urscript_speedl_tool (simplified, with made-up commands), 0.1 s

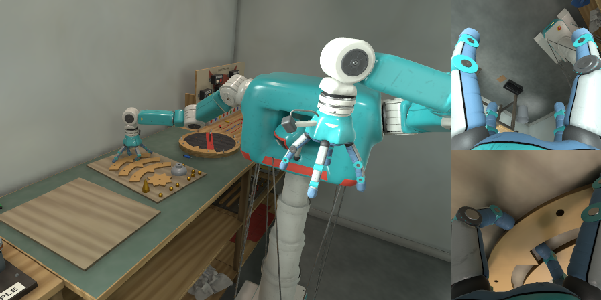R -403 646 1302, 0 100 -1, 67 -1 -74, 39, tips 0 -26 111, 95 0 110, 0 26 111, -96 0 109. L 201 262 505, 0 100 0, -89 0 46, 126, tips 0 73 123, 73 0 123, 0 -73 123, -73 0 123. Base. Camera 1504, 3 40 92, 100 -7 0

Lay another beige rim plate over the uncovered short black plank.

right: speedl(in_tool([-0.003, -0.008, -0.006, 0.00, 0.00, 0.00]), a=5)
right: rq_move(214)
right: set_thumb([0.000, 0.019, -0.007])
right: set_index([-0.037, 0.000, 0.032])
right: set_middle([0.000, -0.025, -0.015])
right: set_ring([0.012, 0.000, 0.012])
left: speedl(in_tool([0.000, 0.000, 0.000, 0.00, 0.00, 0.00]), a=5)
left: rq_move(0)
left: set_thumb([0.000, 0.000, 0.000])
left: set_index([0.000, 0.000, 0.000])
left: set_middle([0.000, 0.000, 0.000])
left: set_ring([0.000, 0.000, 0.000])
set_base([0.000, 0.000, 0.00])
